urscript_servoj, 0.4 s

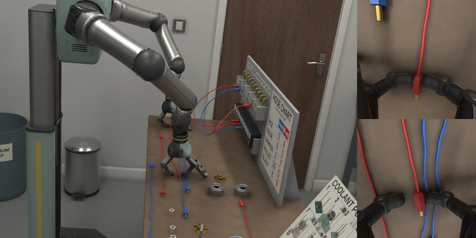R joints 75 48 -115 98 -53 -17 134, 457 -284 1, 5 -1 -100, 100 6 4, 26, tips 0 -25 129, 23 103 129, 0 19 129, -23 102 129. L joints 76 41 -118 102 -53 -21 149, 441 224 0, 6 1 -100, -100 -1 -6, 8, tips 0 15 127, 23 -92 138, 0 -10 130, -23 -90 138. Torso joints 888. Base. Camera 314 -1883 818, 7 94 -34, 99 -4 9
servoj([1.3095, 0.8311, -2.0145, 1.7110, -0.9337, -0.3007, 2.3404]) # right
rq_move(202) # right
set_thumb([0.000, -0.025, 0.129]) # right
set_index([0.023, 0.103, 0.129]) # right
set_middle([0.000, 0.019, 0.129]) # right
set_ring([-0.023, 0.102, 0.129]) # right
servoj([1.3257, 0.7082, -2.0636, 1.7783, -0.9330, -0.3706, 2.5931]) # left
rq_move(239) # left
set_thumb([0.000, 0.015, 0.127]) # left
set_index([0.023, -0.092, 0.138]) # left
set_middle([0.000, -0.010, 0.130]) # left
set_ring([-0.023, -0.090, 0.138]) # left
set_torso([0.888])
set_base([0.000, 0.000, 0.0000])

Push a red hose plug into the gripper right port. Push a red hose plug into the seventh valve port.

servoj([1.3439, 0.8618, -1.9950, 1.7626, -0.9859, -0.2931, 2.3629]) # right
rq_move(179) # right
set_thumb([0.000, -0.025, 0.131]) # right
set_middle([0.000, 0.029, 0.135]) # right
set_ring([-0.023, 0.102, 0.130]) # right
servoj([1.3227, 0.7010, -2.0636, 1.7615, -0.9445, -0.3424, 2.5909]) # left
rq_move(255) # left
set_thumb([0.000, -0.001, 0.115]) # left
set_index([0.023, -0.089, 0.140]) # left
set_middle([0.000, 0.012, 0.118]) # left
set_ring([-0.023, -0.084, 0.142]) # left
set_base([0.000, 0.000, -0.0002])
